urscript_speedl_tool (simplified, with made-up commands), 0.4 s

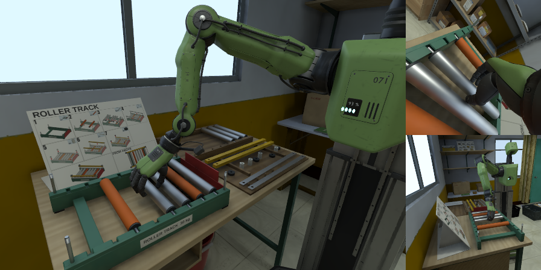R -146 380 554, -17 96 21, -73 2 -68, 36, tips 14 21 124, 21 72 126, 4 72 125, -12 72 122. Base. Camera 445, 1 34 94, 100 -4 0

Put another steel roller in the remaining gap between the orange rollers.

speedl(in_tool([-0.028, -0.003, -0.104, 0.00, 0.00, 0.00]), a=5)
rq_move(158)
set_thumb([0.003, 0.000, 0.000])
set_index([0.000, 0.000, 0.000])
set_middle([0.000, 0.000, 0.000])
set_ring([0.000, 0.000, 0.000])
set_base([0.000, 0.000, 0.000])
